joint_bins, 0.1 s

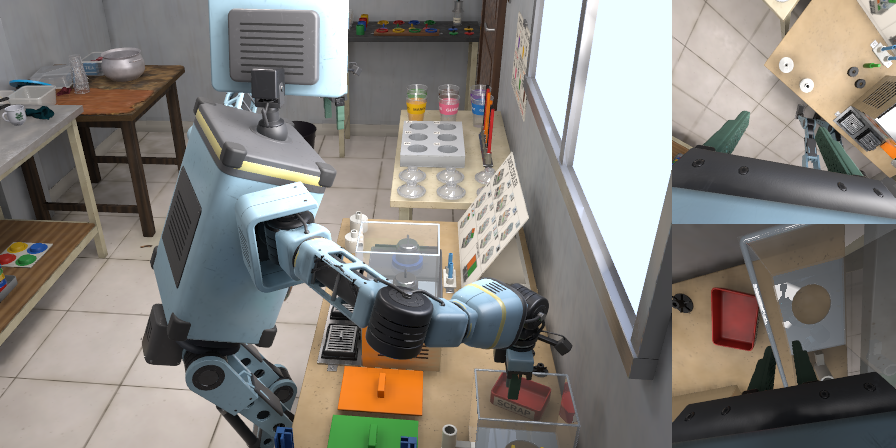R joints 116 80 -110 97 88 -73 45, 428 -521 125, 0 0 -100, -47 -88 1, 24. L joints 135 74 -82 113 108 -114 43, 387 393 402, 0 0 -100, 0 -100 0, 92. Torso joints 437. Base. Camera -242 -1356 1109, 29 82 -50, 94 -35 -3

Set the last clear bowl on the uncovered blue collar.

128 128 128 128 128 128 128 55 128 128 128 128 128 128 128 213 128 128 128 128
